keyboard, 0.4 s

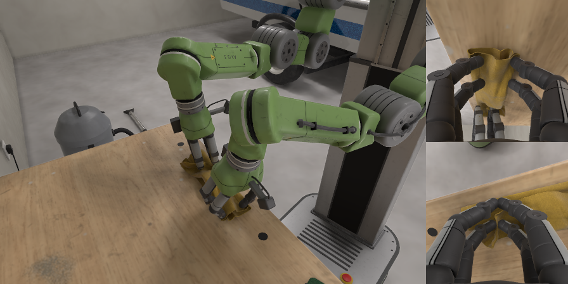R -30 457 574, 15 99 5, 29 0 -96, 0, tips 18 -5 148, 18 7 149, -18 8 149, -18 -9 149. L 19 462 442, -16 95 26, -86 0 -52, 35, tips 18 25 146, 18 -25 147, -18 -25 147, -18 25 147. Camera 1364, -1 58 82, 100 3 0

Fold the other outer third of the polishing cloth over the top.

R> a2 r11 s1 e3 thumb 0 27 -19 index 0 -36 -31 middle 0 -35 -31 ring 0 35 -31
